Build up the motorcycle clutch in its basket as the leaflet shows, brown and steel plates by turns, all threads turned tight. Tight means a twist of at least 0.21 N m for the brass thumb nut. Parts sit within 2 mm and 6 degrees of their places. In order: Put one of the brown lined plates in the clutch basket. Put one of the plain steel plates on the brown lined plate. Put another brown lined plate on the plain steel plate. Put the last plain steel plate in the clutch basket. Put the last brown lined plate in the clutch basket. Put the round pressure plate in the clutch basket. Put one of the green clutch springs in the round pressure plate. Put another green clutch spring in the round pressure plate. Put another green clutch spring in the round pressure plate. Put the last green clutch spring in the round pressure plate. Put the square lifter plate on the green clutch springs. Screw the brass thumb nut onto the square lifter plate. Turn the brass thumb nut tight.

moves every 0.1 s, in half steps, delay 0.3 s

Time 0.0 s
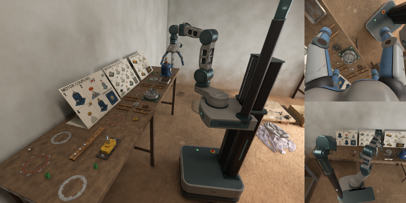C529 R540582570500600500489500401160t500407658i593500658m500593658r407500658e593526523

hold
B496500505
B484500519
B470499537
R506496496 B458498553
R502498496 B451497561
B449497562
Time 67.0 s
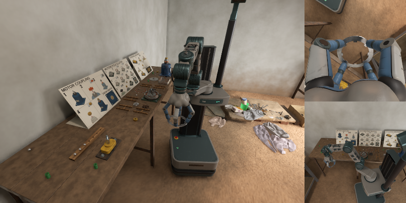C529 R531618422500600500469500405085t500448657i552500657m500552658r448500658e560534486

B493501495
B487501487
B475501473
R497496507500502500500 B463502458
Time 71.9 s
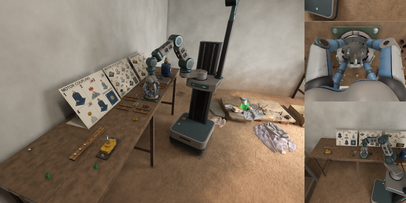C529 R495641551500600500410500456085t500448657i552500657m500552658r448500658e546539587

R500508500
R500508500
R500506500
hold
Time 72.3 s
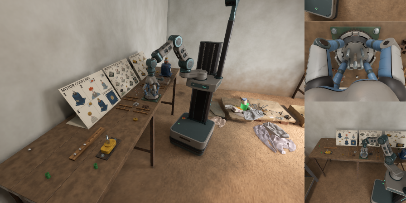C529 R495643551500600500410500456085t500448657i552500657m500552658r448500658e545540586

R500504500
hold
hold
R500500500
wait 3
Rt500512498i482500496m500482496r518500496
Rt500506499i489500498m500490498r510500498
Rt500499500i500500499m500501500r499500500
Rt500495500i505500500m500506500r494500500
Rt500494500i506500500m500507500r493500500
Rm500507500
Ri502500500r497500500
hold
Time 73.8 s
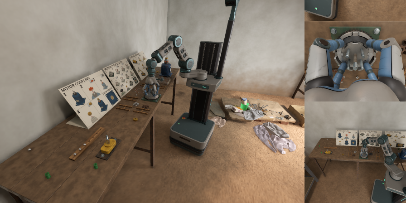C529 R495644551500600500410500456090t500445657i554500657m500554658r446500657e545540586

R500498500t500496500i504500500m500505500r496500500
R500490500i505500500r495500500
R500476500i504500500m500503500r497500500
R500456500t500500501i501500500m500499500
R499446502t500495500i506500500m500505500r495500500
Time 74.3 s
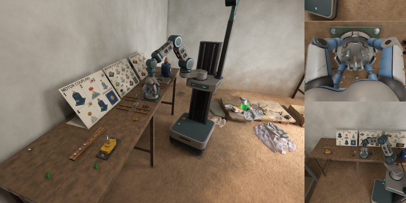C529 R495643551500600500410500456101t500440657i559500657m500560658r441500657e546540586

R490452507500502500500
R479468519501506498500
R462478536501510498500i502500500m500502500
R448486554500510500500
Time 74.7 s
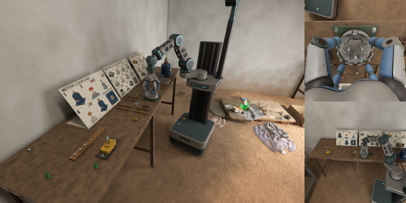C529 R495634551500600500410500456108t500436658i563500657m500564658r437500658e549537588

R436494570r499500500
R434504580
R440518587500498500500
R450528589500494500500
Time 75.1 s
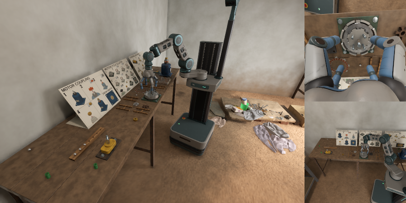C529 R486630560500600500408500461114t500434657i566500657m500566658r434500657e544539593

R458530586500494500500
R463528573499494502500
R471526557501494503500
R479522543502494501500
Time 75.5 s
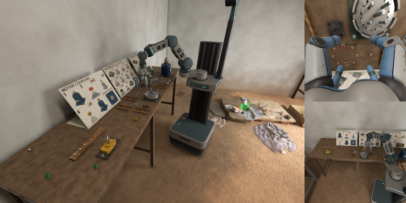C529 R474634578501600500409500459114t500434657i566500657m500566658r434500658e536543601

R487516525
R492510514
hold
R500502500
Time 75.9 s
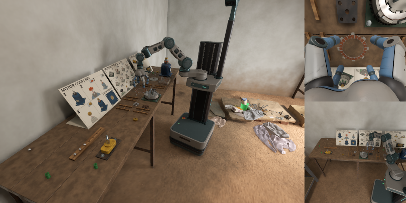C529 R468639590501600500411501455114t500434657i566500657m500566658r434500657e532546606

hold
hold
R502510501
R502522501
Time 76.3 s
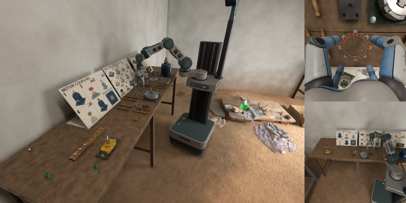C529 R467640591500600500411500455114t500434657i566500657m500566658r434500658e532546606

R500536500
R500544500
R501542498
R500532500
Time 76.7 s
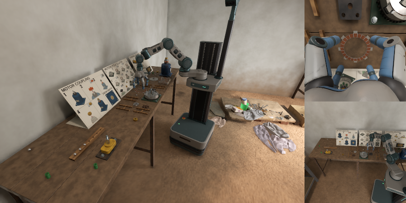C529 R467644591500600500411500455114t500434657i566500657m500566658r434500657e530548605

R500522500
R500514500
hold
hold
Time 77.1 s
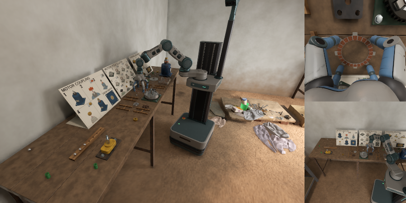C529 R467652591500600500411500455114t500434657i566500657m500566658r434500657e528551605

Rt500507500i494500500m500494500r506500500
Rt500513500i488500500m500488500r512500500
Ri488500500r512500500
Rt500505500i495500500m500495500r505500500
R500504500t500501500m500499500r501500500
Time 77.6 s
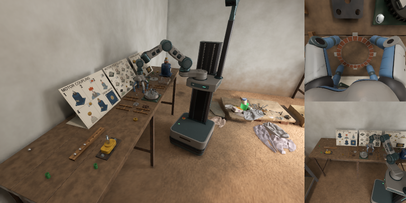C529 R467652591500600500411500455109t500437657i565500657m500565658r435500657e528551605

Rt500506500i491500500m500491500r509500500
Rt500511499i483500498m500483498r517500498
Rt500514498i478500497m500478497r522500497
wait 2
R500494500
R500482500
R502462496
R506448492
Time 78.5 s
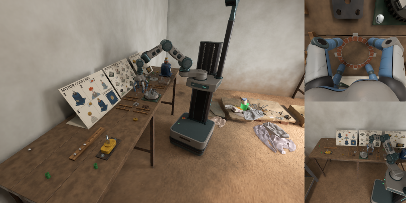C529 R467652591500600500411500455100t500441657i559500657m500560658r440500658e528550605

R518440473500502500500
R529438454500504500500e535470489
R539440436500504500500
R544444430500504500500
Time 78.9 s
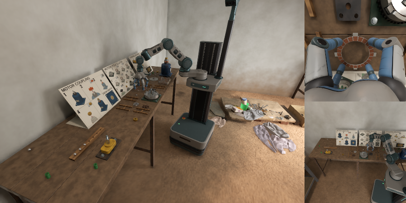C529 R469642588500600500410500456100t500441657i559500657m500560658r440500658e532546604

R550448421500504500500
R555456419501504498500
R556468422
R555480424499498497500
